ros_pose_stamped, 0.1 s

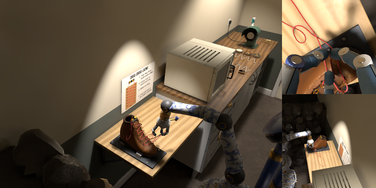R 554 -41 944, 11 -14 -98, -30 94 -16, 25, tips 0 -10 147, 9 6 147, -36 21 147. Base. Camera 121 1125 2038, 38 -75 -54, -87 -48 5
pose: {position: {x: 0.5539, y: -0.0410, z: 0.9441}, orientation: {x: -0.155, y: 0.984, z: -0.076, w: 0.043}}
gripper: {position: 0.0253}
thumb: {thumb_x: 0.0000, thumb_y: -0.0095, thumb_z: 0.1474}
index: {index_x: 0.0094, index_y: 0.0056, index_z: 0.1473}
middle: {middle_x: -0.0358, middle_y: 0.0208, middle_z: 0.1471}
base: {forward: 0.0000, left: 0.0000, turn_left: 0.000}

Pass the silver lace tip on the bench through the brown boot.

pose: {position: {x: 0.5508, y: -0.0720, z: 0.9345}, orientation: {x: -0.222, y: 0.971, z: -0.083, w: 0.042}}
gripper: {position: 0.0219}
thumb: {thumb_x: 0.0000, thumb_y: -0.0079, thumb_z: 0.1462}
index: {index_x: 0.0077, index_y: 0.0029, index_z: 0.1459}
middle: {middle_x: -0.0361, middle_y: 0.0211, middle_z: 0.1471}
